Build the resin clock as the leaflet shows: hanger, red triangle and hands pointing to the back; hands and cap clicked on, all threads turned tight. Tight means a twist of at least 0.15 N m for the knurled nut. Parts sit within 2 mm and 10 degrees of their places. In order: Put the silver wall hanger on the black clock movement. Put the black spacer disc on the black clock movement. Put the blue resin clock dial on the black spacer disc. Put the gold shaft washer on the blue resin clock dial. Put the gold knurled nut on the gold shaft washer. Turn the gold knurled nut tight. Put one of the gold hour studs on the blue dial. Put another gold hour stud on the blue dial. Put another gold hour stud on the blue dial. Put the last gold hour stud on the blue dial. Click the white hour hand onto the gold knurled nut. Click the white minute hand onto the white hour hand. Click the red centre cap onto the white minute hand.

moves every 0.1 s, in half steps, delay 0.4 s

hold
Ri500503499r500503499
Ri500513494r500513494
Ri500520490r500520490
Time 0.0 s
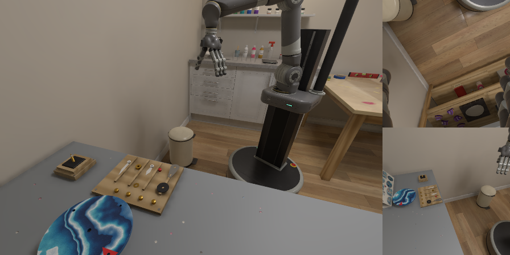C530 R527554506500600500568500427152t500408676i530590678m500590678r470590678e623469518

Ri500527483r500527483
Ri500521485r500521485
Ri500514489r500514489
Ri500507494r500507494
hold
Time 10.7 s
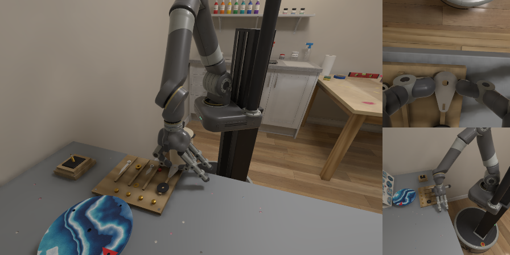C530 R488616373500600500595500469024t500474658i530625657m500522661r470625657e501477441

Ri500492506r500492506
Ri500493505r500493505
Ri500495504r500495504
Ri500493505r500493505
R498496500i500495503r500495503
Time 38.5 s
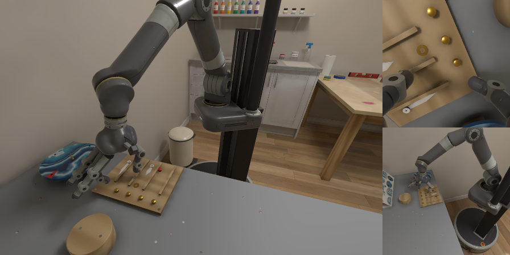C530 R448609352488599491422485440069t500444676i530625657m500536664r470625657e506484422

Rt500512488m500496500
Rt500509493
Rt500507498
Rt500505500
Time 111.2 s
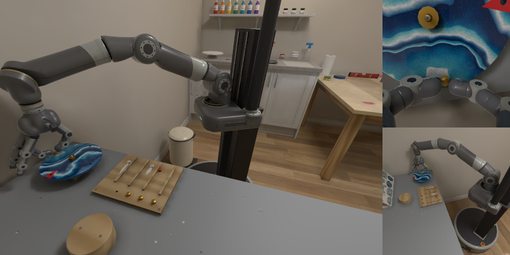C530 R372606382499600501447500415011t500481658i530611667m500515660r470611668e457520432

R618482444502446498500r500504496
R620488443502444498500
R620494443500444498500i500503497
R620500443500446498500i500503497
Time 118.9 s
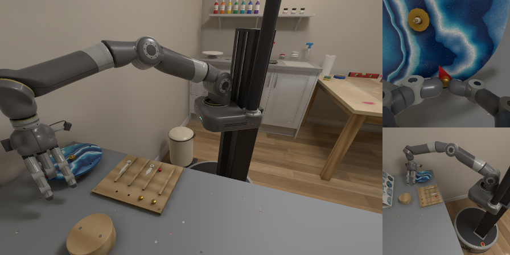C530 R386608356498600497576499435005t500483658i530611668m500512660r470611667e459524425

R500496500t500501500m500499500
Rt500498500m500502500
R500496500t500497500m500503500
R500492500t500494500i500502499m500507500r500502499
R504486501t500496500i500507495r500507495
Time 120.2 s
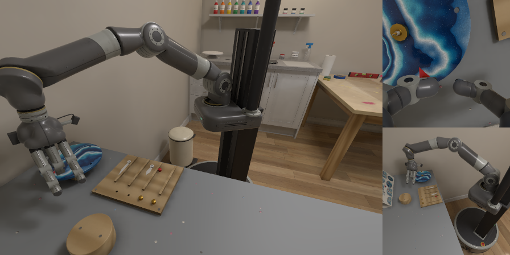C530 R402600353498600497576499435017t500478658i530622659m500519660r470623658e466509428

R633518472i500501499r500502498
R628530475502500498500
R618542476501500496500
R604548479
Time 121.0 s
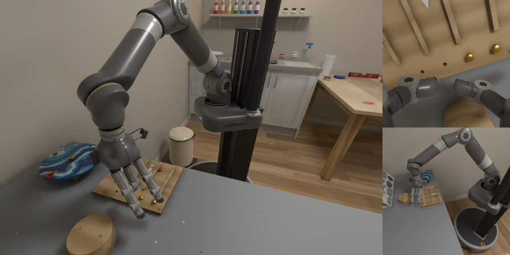C530 R458608341499600499576500435017t500478658i530625657m500519660r470623659e485493425

hold
hold
hold
hold
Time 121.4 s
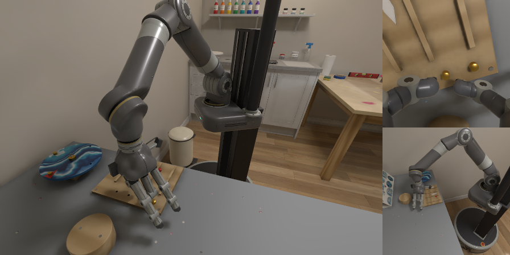C530 R464612340500600500576500436017t500478658i530625657m500519660r470623659e486494423

hold
R500502500
R500508498
R500514498
R498518500
R500518500
R500514500
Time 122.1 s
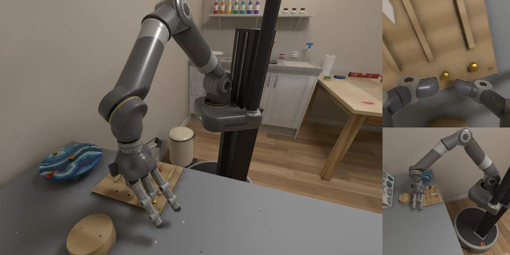C530 R464612340500600500576500436017t500478658i530625657m500519660r470623659e486494423

R500508500
R500504502
hold
hold
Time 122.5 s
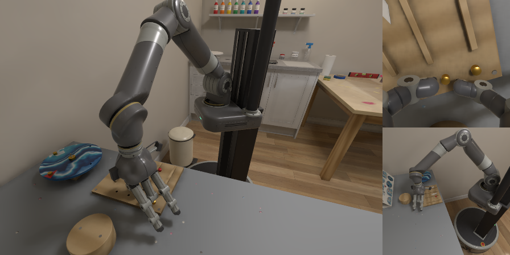C530 R463616340500600500576500436017t500478658i530625657m500519660r470623659e485496421

hold
Rt500505500m500495500r500502498
hold
Rt500505500m500495500
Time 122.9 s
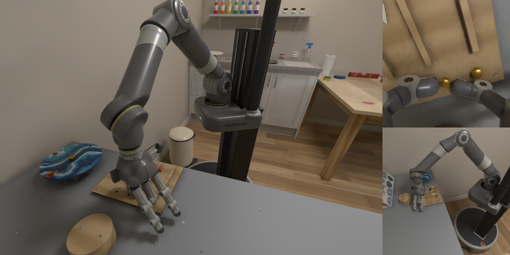C530 R463617340500600500576500436017t500478658i530625657m500519660r470623659e485496421

Rt500504500m500495500
Rt500503500m500495500
Rt500499499m500499499
Rt500500498i500496503m500497497r500500499
Ri500493506r500498502
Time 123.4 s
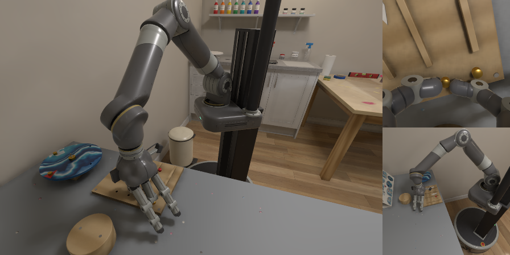C530 R463617340500600500576500436007t500483658i530625657m500514661r470622659e485496421

Rt500502499i500493506m500497499r500497502
Ri500493505r500499501
Ri500493505r500499500
Ri500494504r500501499
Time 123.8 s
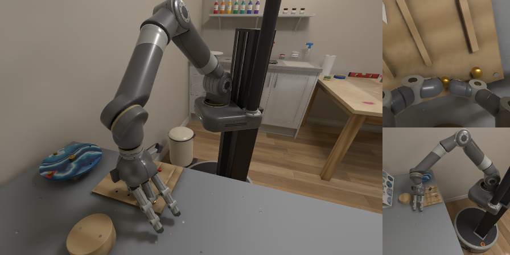C530 R463617340500600500576500436006t500483657i530621660m500512659r470619662e485496421

hold
Rr500496503
hold
hold
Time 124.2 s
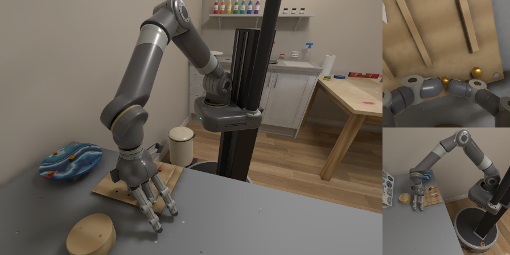C530 R463617340500600500576500436006t500483658i530613666m500512660r470616664e485496421

hold
R500494500
R498486502
R490470510
R475458521500498500500
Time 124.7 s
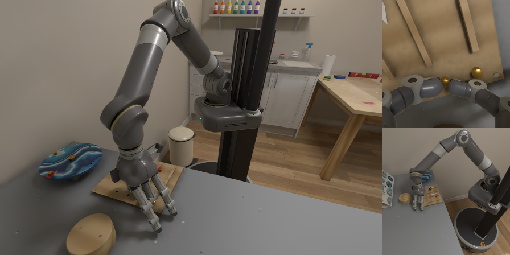C530 R463617340500600500576500436006t500483658i530611667m500512660r470613667e485496421

R453452541500496500500
R432452559500492500500
R418460572500490498500
R411470579502490498500
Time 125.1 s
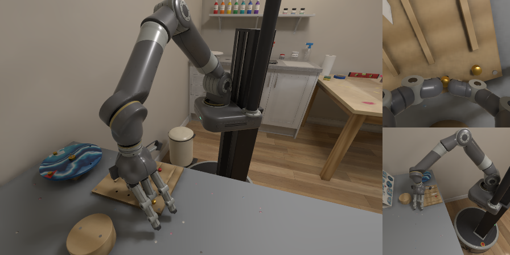C530 R462612341500600500577500436005t500483658i530611667m500512660r470613667e486493425

R405482582502490500500
R403490583500490500500
R403498583500490500500
R404502585502490500500
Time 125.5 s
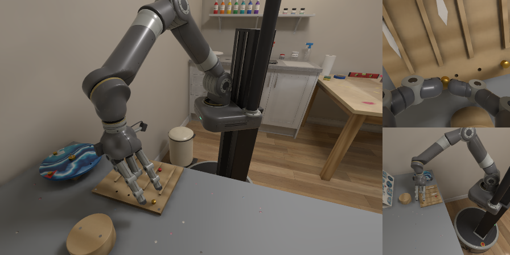C530 R446603355500600499581499441005t500483658i530611667m500512660r470613667e483489437

R404504585502488500500
R403502583500490500500
R410506577500490500500
R423508569500492500500
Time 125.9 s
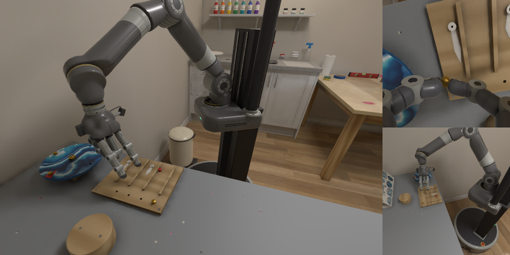C530 R425601373501600499585499448005t500483658i530611667m500512660r470613667e477490446

R446508549500494502500
R469506528
R486504511
hold
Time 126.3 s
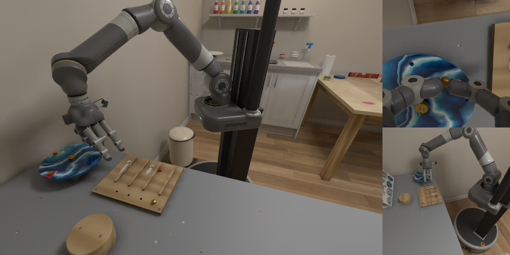C530 R405602391502600500589498455005t500483658i530611667m500512660r470613667e469494454

hold
hold
hold
hold
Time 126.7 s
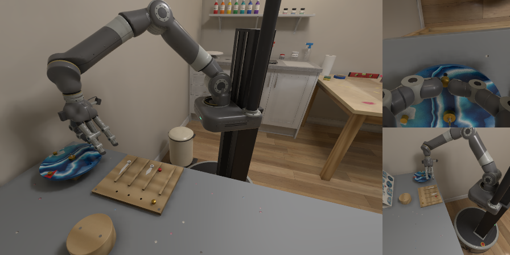C530 R398603396501600500590499457005t500483658i530611667m500512660r470612667e467495455

R502502500
R502506500500500502500
R502510498498500502500
R502512498
R500514500
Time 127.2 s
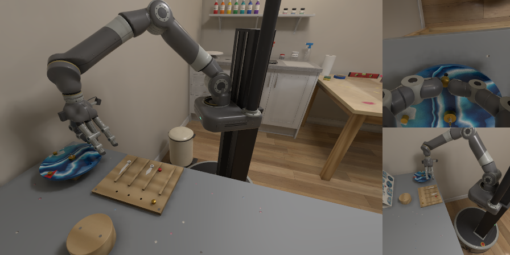C530 R399604396501600500590499457005t500483658i530611667m500512660r470612667e468495455

R500512500
R502508500
R500504502
hold
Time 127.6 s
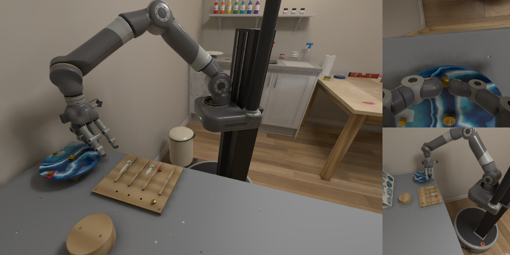C530 R399606396500600499590500457005t500483658i530611667m500512660r470612667e467496455

R500500500
hold
hold
hold
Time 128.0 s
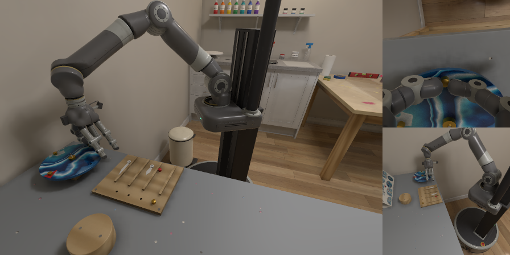C530 R399608396500600499590500457005t500483658i530611667m500512660r470612667e467496455

R500498500m500498499
R500496500t500501500m500499500
Rt500499500m500501500
R500496500t500498500m500502500
R500492500t500496500m500504500
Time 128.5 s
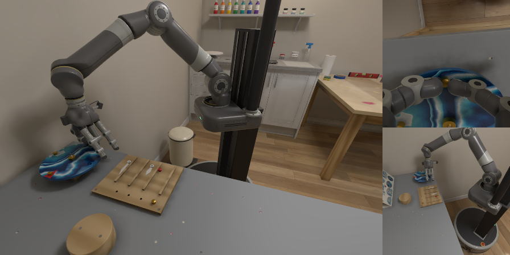C530 R399607396500600499590500457005t500483658i530611667m500512660r470612667e467496455

R504486499t500496500i500506496m500506500r500505496
R516474489i500509493r500508493
R536466473i500510492r500509493
R564470448500502500500i500508494r500507494
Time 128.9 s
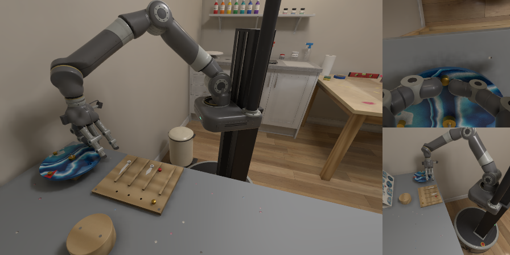C530 R399606396500600499590500457009t500482658i530611667m500514660r470612667e467496455

R589480429502506500500i500505496r500505496
R603490418502506500500
R608494415500504500500
R610498415500504500500i500504496
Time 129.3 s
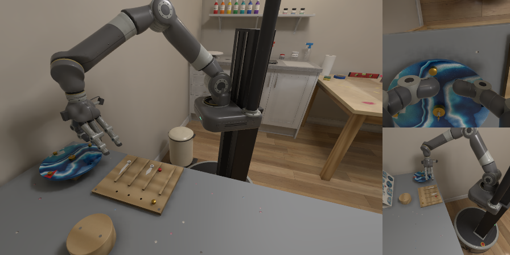C530 R407600390500600499590500456016t500479658i530622659m500519660r470622659e472491453

R610498415500506498500i500505496
R608504415500506498500
R606508415500504500500
R605520418500504500500i500501499
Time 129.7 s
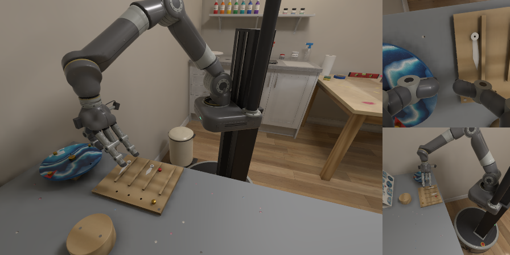C530 R430599371499600500588501452017t500479658i530620661m500519660r470624657e481487445

R603534420500504498500
R596544423500504498500
R585546432500504498500
R562538452
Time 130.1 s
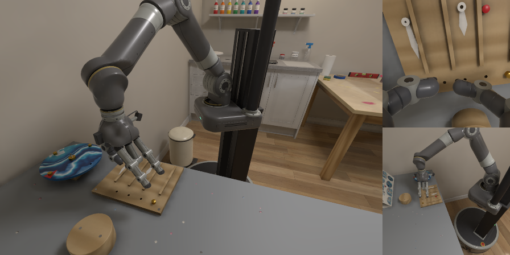C530 R454601353499600500586501449017t500479658i530625657m500519660r470624657e487487435

R536524473498502500500
R514510489
hold
hold
